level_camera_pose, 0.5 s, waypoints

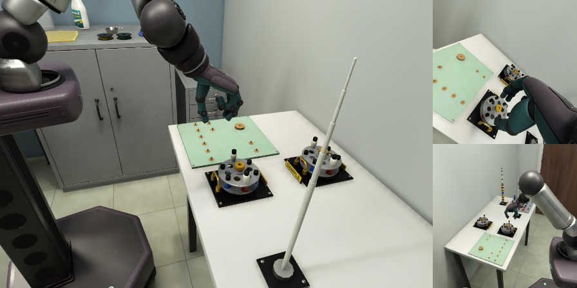R 12 295 541, 1 100 0, 92 0 39, 40, tips 15 19 124, 23 74 125, 6 74 125, -10 40 66, -22 39 59. Base. Camera 486, 2 57 82, 100 -4 0
R503574385501600500592500539040t500500500i500500500m500500500r500500500l500500500 B500500500

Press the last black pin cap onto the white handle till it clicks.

R499573384500600500592500539040
